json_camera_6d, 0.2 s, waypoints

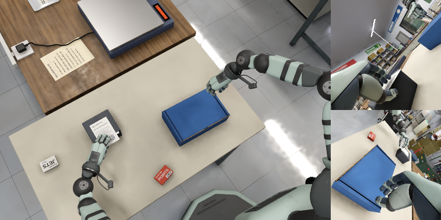R 210 -74 1186, 7 33 94, -94 34 -5, 13, tips 13 27 104, 18 52 105, 3 53 105, -10 54 102. L -229 131 1162, 16 -32 93, -21 91 35, 24, tips 12 -21 104, 18 -57 105, 3 -57 105, -11 -58 102. Base. Camera 1210, 3 -37 -93
{"right": {"position": [0.210, -0.074, 1.186], "rotation": [0.338, 0.878, -0.338, -0.938, 0.342, -0.050], "gripper": 0.013, "thumb": [0.013, 0.027, 0.104], "index": [0.018, 0.052, 0.105], "middle": [0.003, 0.053, 0.105], "ring": [-0.010, 0.054, 0.102]}, "left": {"position": [-0.229, 0.131, 1.162], "rotation": [0.966, 0.248, -0.078, -0.206, 0.913, 0.353], "gripper": 0.024, "thumb": [0.012, -0.021, 0.104], "index": [0.018, -0.057, 0.105], "middle": [0.003, -0.057, 0.105], "ring": [-0.011, -0.058, 0.102]}, "base": [0.000, 0.000, 0.000]}

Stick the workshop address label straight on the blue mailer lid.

{"right": {"position": [0.210, -0.074, 1.186], "rotation": [0.338, 0.878, -0.339, -0.938, 0.342, -0.050], "gripper": 0.013, "thumb": [0.013, 0.027, 0.104], "index": [0.018, 0.052, 0.105], "middle": [0.004, 0.052, 0.105], "ring": [-0.010, 0.054, 0.102]}, "left": {"position": [-0.229, 0.131, 1.161], "rotation": [0.966, 0.248, -0.078, -0.206, 0.913, 0.353], "gripper": 0.013, "thumb": [0.012, -0.026, 0.104], "index": [0.018, -0.051, 0.105], "middle": [0.003, -0.052, 0.105], "ring": [-0.011, -0.052, 0.102]}, "base": [0.000, 0.000, 0.000]}
